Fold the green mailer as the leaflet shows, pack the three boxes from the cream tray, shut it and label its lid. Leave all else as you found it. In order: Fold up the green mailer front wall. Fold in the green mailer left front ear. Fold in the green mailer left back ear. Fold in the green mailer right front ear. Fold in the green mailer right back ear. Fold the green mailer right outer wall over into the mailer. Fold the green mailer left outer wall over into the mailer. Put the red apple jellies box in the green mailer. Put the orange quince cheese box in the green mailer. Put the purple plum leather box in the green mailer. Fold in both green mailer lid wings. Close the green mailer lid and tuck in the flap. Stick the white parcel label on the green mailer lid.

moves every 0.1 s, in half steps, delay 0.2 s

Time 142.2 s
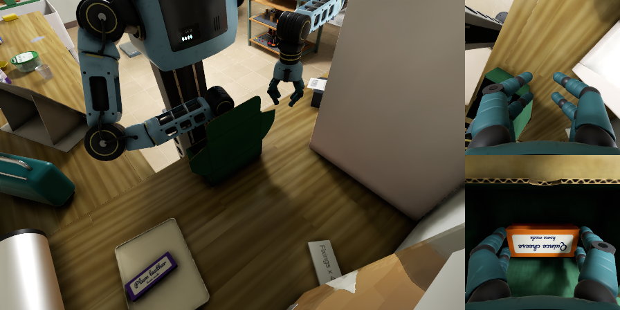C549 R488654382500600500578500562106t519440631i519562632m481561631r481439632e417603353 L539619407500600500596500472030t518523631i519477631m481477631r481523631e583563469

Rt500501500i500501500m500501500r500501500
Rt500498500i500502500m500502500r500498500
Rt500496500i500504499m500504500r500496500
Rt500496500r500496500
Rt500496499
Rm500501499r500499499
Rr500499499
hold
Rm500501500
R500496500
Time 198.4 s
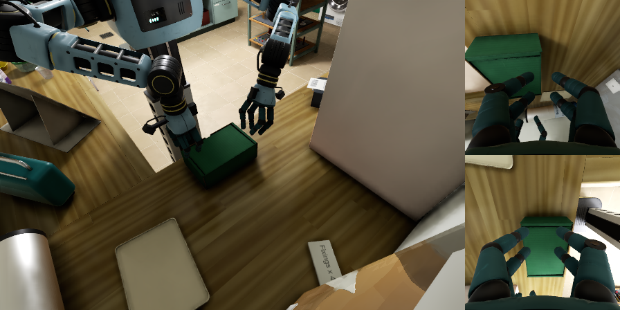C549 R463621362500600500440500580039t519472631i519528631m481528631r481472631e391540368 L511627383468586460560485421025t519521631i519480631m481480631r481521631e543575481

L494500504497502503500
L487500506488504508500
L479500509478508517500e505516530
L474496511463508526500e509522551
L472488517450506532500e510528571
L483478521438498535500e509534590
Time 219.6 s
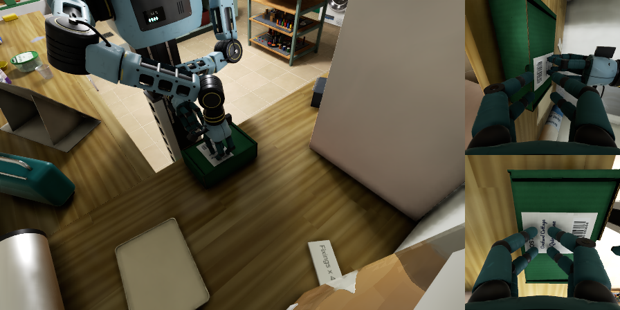C549 R485641373500600499440501580014t519485631i519515631m481515631r481485631e417551372 L466636397554542427525409467026t518521631i519479631m481480631r481521631e493616488

R497474503 L511492537t500501500i500499500m500498500r500502500
R492456510t500497501 L518490546500502500500
R485448522t501498500i500503500m500503501r500498500 L523488544502504501500t500504500i500496500m500496500r500504500
R476460531t501500499r500500499 L527488539502508501500
R472478536t500498499i500505500m500505500r500499499 L531490534502510501500t500505500i500495500m500495500r500505500
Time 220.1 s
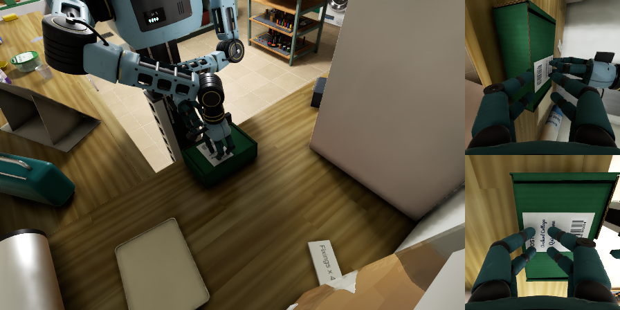C549 R484639373500600500440500580017t518482632i519515631m481515631r481481632e415550372 L467636400554542427525409466027t518521631i519479631m481479631r481522631e495616491

R470494536m500504500 L534490529502510501500
R472502532t500496500i500505500m500506500r500496500 L536492528504510502500t500505500i500495500m500494500r500505500
R473504530t500497500m500504500 L534492527504510502500m500496500
R475508524 L536490528504510502500t500505500i500494500m500495500r500505500
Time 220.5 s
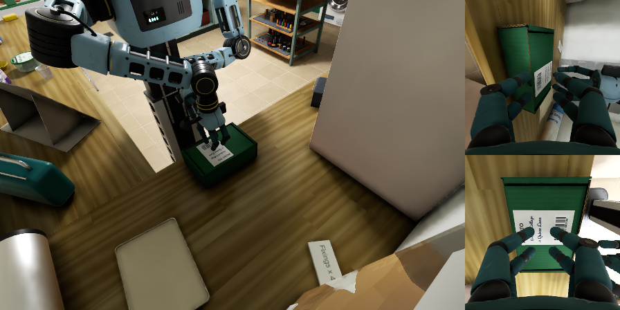C549 R481634377500600500440500580022t519481631i519519631m481518631r481481631e411546370 L471634405550543425524410464036t518526631i519474631m481475631r481526631e503616497

R484522519500498500500 L534490527504512502500m500496500
R491538511 L534490527504512502500t500505500i500494500m500494500r500506500
R498544506 L534490527504512502500m500496500
R499538502 L535492525504512502500t500505500i500495500m500495500r500506500
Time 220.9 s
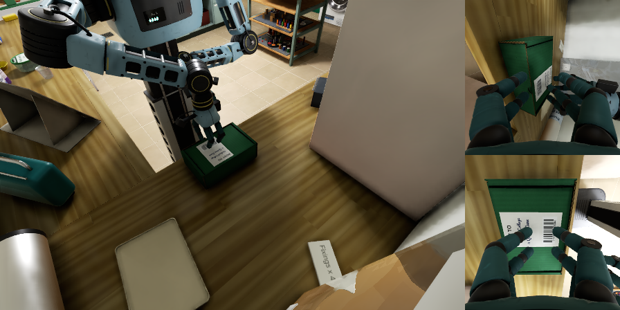C549 R477635382500600500440500580029t518477631i519523631m481523631r481477631e409546370 L477633409545545423523411461046t518531631i519469631m481470631r481530631e511614502

R499526502 L535492525502512501500m500496500
R497514501 L534492527501510503500t500505500i500495500m500494500r500505500
R497506503 L533490526501510503500
R497506503 L531492525504510502500m500497500
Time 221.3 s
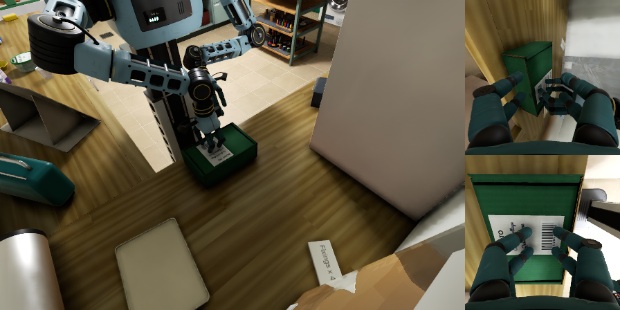C549 R476641382500600500439500579030t518477631i519523631m481523631r481477631e411549370 L484631414538548421521412457057t518537631i519464631m481464631r481537631e519610508

L524494516504508502500
hold
hold
hold
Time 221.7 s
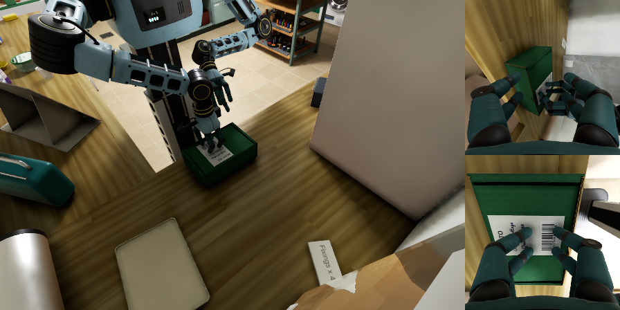C549 R476642382500600499439501580030t518477631i519523631m481523631r481477631e411549370 L489630418533549420519413455064t518540631i519460631m481460631r481540631e526605514

hold
Rt500499500 L499500502
hold
L498500504
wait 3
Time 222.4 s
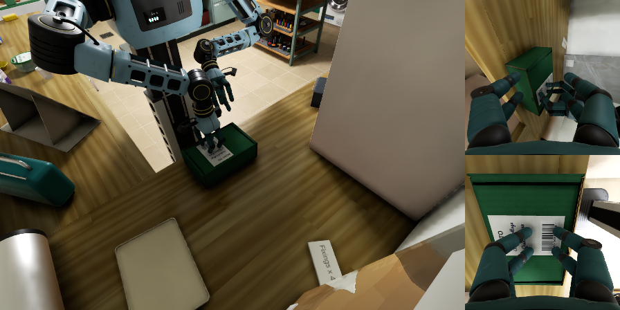C549 R476642382501600499439501580030t518477631i519523631m481523631r481477631e410549370 L489630418532550420519413454064t518540631i519460631m481460631r481540631e527604515

R496478500
R492452499t501498501i500501500m500502500r500498501
R491436494t500498500r500498500
R490436494t500497500i500504500m500504500r500496500
R488448493
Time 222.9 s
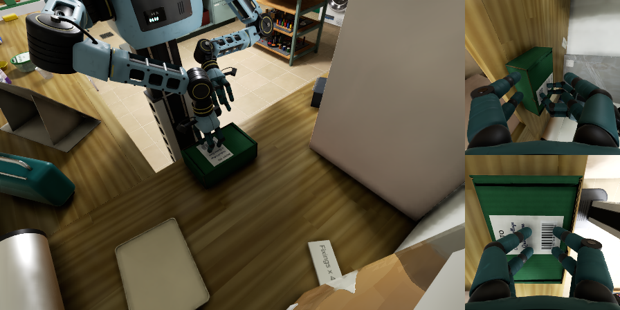C549 R476639382500600500439500580031t519476631i519523631m481523631r481476631e409548370 L489630418532550420519413454064t518540631i519460631m481460631r481540631e527604515

R487460490t500496500i500505500m500505500r500495500
R487466488e481478499
R488470487t500495500i500505500m500505500r500495500
R488470487t500496500
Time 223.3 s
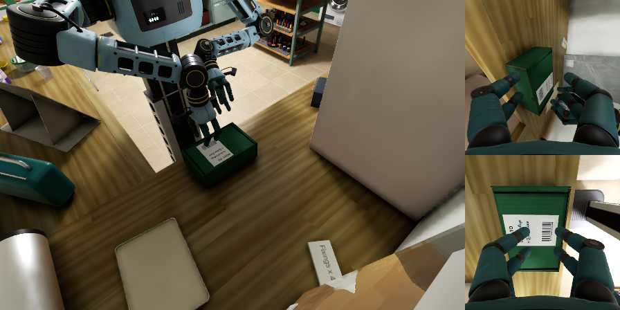C549 R474630381500600500439500580038t519473631i519527631m481527631r481473631e405544369 L489630418532550420519413454064t518540631i519460631m481460631r481540631e527604515

R486472486t500495500i500505500m500505500r500495500
R486474488t500496500i500504500m500504500
R486474486t500495500i500506500m500506500r500495500
R486476486t500496500r500496500
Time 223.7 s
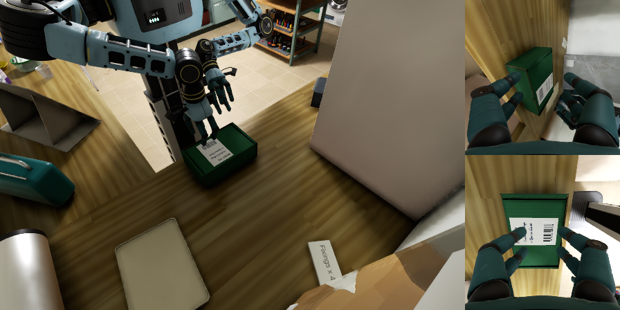C549 R473625378500600500439500580048t519468631i519532631m481532631r481468631e402541369 L489630418532550420519413454064t518540631i519460631m481460631r481540631e527605515

R487476484t500495500i500506500m500506500r500494500
R485478483t500496500
R485480483t500495500i500506500m500505500r500494500
R485480483m500504500
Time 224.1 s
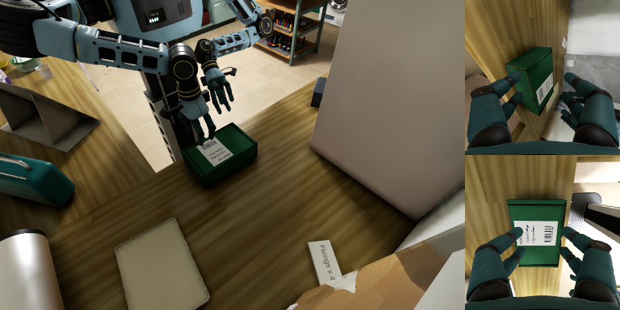C549 R470621376500600500439500580059t519462631i519537631m481537631r481463631e399539369 L489630418532550420519413454064t518540631i519460631m481460631r481540631e527605515

R485482483t500495500i500506500m500506500r500494500
R485484483i500504500r500496500
R485486483m500503500
R490490487
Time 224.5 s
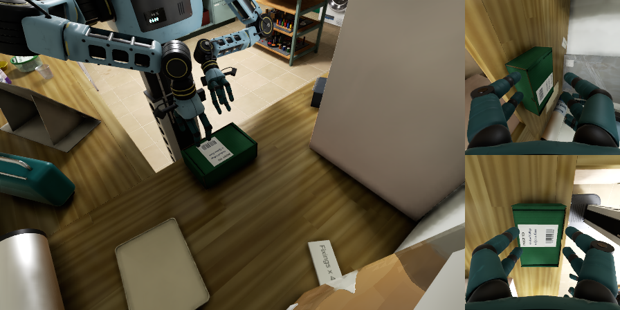C549 R468618372500600500439500580070t519457631i519543631m481543631r481457631e396538369 L489630418532550420519413454064t518540631i519460631m481460631r481540631e527605515

hold
hold
hold
hold
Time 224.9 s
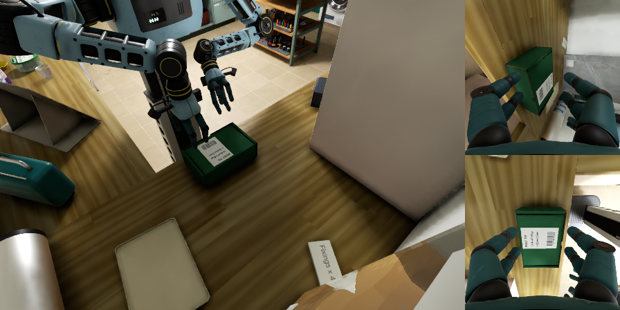C549 R466616370500600500439500580074t519455631i519545631m481545631r481455631e394538369 L489630418533550420519413454064t518540631i519460631m481460631r481540631e527605515

hold
hold
hold
hold
R497500501
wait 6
